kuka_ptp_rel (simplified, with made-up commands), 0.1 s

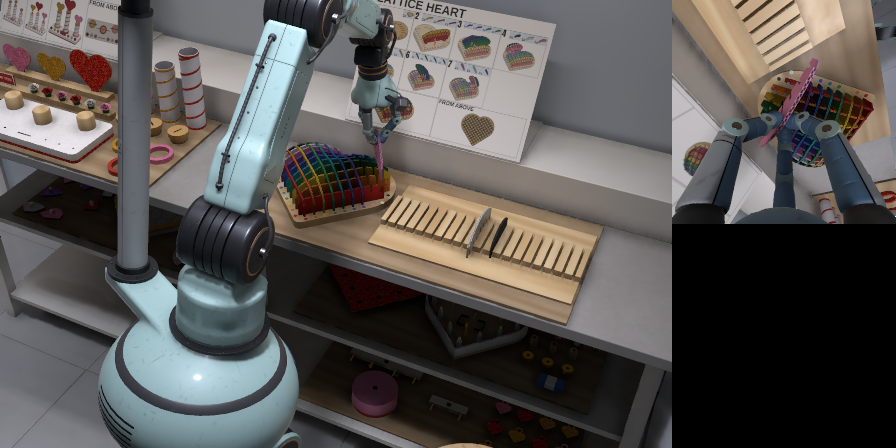R joints -27 25 90 -10 55 -114, 474 227 953, 6 -5 -100, -84 54 -8, 1, tips 0 -10 147, 5 5 146, -7 5 145. Torso joints 231. Base. Camera -546 -914 1906, 49 62 -61, 78 -62 0

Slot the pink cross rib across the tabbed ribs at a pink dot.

PTP_REL {A1 -1.17, A2 0.45, A3 -0.65, A4 -0.05, A5 -0.02, A6 -2.29}
GRIP(0.0)
